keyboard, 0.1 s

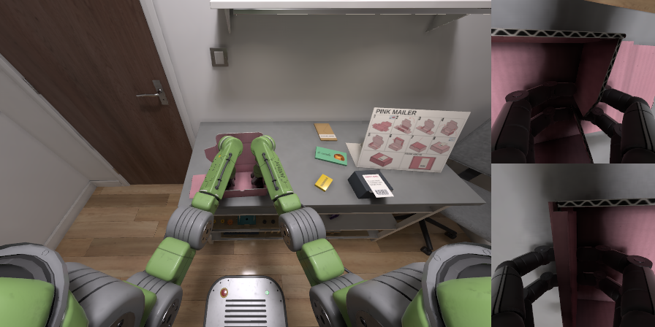R 91 682 448, 10 100 1, -99 10 -7, 6, tips 19 -11 126, 18 11 125, -18 11 126, -18 -11 126. L -116 680 434, -23 97 -5, -97 -23 -4, 0, tips 17 12 130, 18 -4 128, -18 -8 129, -18 9 130. Base. Head 0 50. Camera 683, 0 77 64, 100 0 0

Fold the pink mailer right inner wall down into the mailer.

R> x6
